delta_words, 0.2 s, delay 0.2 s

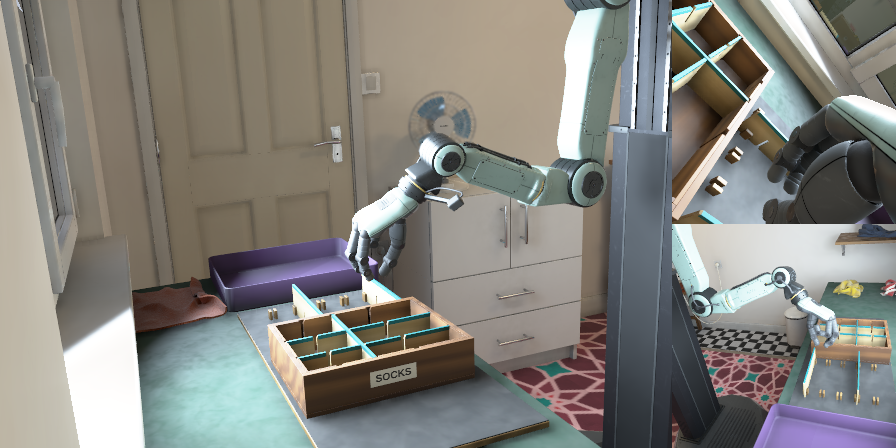R 55 393 1223, -12 97 22, -95 -5 -30, 16, tips 20 39 148, 31 73 150, 8 74 150, -13 48 79. Base. Camera 525, -2 23 97, 100 7 0

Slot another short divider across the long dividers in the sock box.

R right 13 down 17 away 55 tipaway 10 ccw 2 tipleft 3 open 1t500500500i500499500m500500500r500500499 B500500500
